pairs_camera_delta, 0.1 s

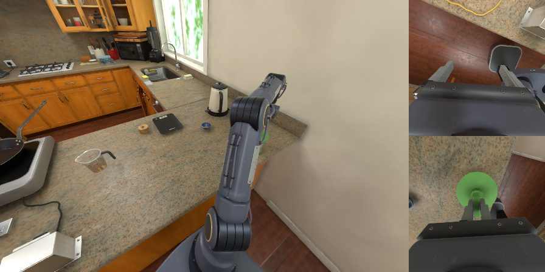R 298 -61 727, 0 75 66, 76 43 -49, 15. L -584 425 93, 0 75 66, 67 -49 56, 110. Base. Head -48 41. Camera 1523, 0 -75 -66

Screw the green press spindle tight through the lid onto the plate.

R: position x=+0 y=+4 z=+3 rotation rx=+0.0 ry=+21.8 rz=+19.1 grip=-15 | L: position x=+0 y=+0 z=+0 rotation rx=+0.1 ry=+0.0 rz=+0.0 | base forward=+0 left=+0 turn_left=+0.0 | head pan=+0.1 tilt=+0.0
